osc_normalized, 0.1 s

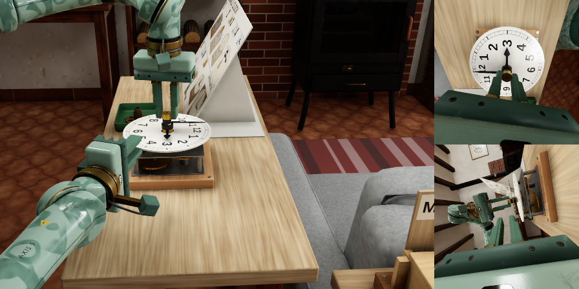R 446 0 909, 33 94 1, -1 1 -100, 14. L 500 154 908, 1 1 -100, -98 21 0, 20. Base. Camera 533 -769 1304, 7 89 -46, 100 -7 1

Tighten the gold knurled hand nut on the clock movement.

[0.000, 0.000, 0.000, 0.000, 0.000, 0.000, 0.75, 0.001, 0.003, 0.000, 0.001, 0.001, -0.315, 1.00, 0.000, 0.000, 0.000]
